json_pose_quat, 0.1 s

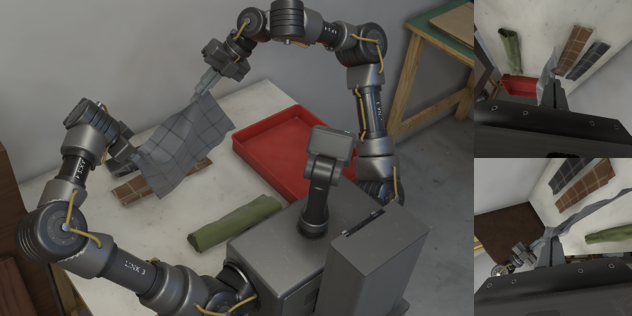R 469 0 347, 25 59 -77, -33 -70 -64, 2. L 463 206 238, 10 -51 -85, 99 3 10, 2. Base. Camera -474 658 1212, 56 -46 -69, -61 -79 3
{"right": {"position": [0.469, 0.000, 0.347], "rotation": [0.332, -0.919, 0.202, -0.062], "gripper": 0.002}, "left": {"position": [0.463, 0.206, 0.238], "rotation": [0.224, 0.678, 0.683, -0.152], "gripper": 0.002}, "base": [0.000, 0.000, 0.000]}

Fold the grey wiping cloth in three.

{"right": {"position": [0.473, 0.001, 0.339], "rotation": [0.359, -0.893, 0.270, -0.033], "gripper": 0.000}, "left": {"position": [0.469, 0.217, 0.248], "rotation": [0.203, 0.686, 0.690, -0.114], "gripper": 0.000}}
